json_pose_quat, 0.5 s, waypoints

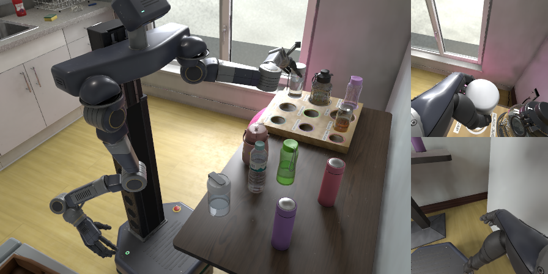R 62 -300 608, 27 54 -80, 89 -45 0, 96, tips 15 -12 123, 21 106 124, 4 106 125, -13 107 122, -28 104 102. L 238 861 929, 50 44 -74, 66 -75 0, 63, tips 15 -8 124, 21 -86 125, 4 -88 126, -13 -84 122, -28 -82 109. Base. Camera 886 -678 1692, -52 62 -59, 78 63 -3
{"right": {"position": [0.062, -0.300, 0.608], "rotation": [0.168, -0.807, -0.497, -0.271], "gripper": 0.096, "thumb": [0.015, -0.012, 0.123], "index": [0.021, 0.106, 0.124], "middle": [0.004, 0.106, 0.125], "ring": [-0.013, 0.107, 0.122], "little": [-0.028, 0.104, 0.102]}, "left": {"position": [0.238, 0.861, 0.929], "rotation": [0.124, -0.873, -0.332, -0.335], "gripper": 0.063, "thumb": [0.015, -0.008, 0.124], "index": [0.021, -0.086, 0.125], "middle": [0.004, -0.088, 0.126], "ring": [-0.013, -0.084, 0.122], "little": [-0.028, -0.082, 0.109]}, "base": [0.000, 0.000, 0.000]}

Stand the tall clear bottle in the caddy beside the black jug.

{"right": {"rotation": [0.168, -0.807, -0.496, -0.271]}, "left": {"position": [0.237, 0.860, 0.920], "rotation": [0.125, -0.873, -0.332, -0.335], "gripper": 0.049, "thumb": [0.017, -0.036, 0.120], "index": [0.021, -0.073, 0.125], "middle": [0.004, -0.077, 0.125], "ring": [-0.012, -0.080, 0.122]}}
